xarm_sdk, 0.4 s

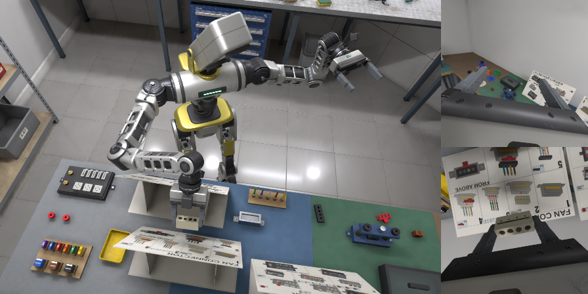R 576 -227 315, 51 -24 -83, 42 91 0, 74. L 363 468 530, 99 14 -8, 14 -99 -4, 110. Base. Camera 895 -248 1229, -51 19 -84, 31 95 3
right.set_servo_cartesian([576.0, -227.3, 314.6, 179.9, 34.2, 155.1])
right.set_gripper_position(570)
left.set_servo_cartesian([362.7, 468.1, 530.3, -149.8, -84.9, -22.3])
left.set_gripper_position(850)
base.move(0.0, 0.0, 0.0)

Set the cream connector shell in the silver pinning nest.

right.set_servo_cartesian([595.9, -126.7, 319.4, 179.9, 29.4, 162.4])
right.set_gripper_position(493)
left.set_servo_cartesian([362.6, 468.1, 530.4, -149.6, -84.9, -22.5])
base.move(-0.1, 0.0, 0.0)
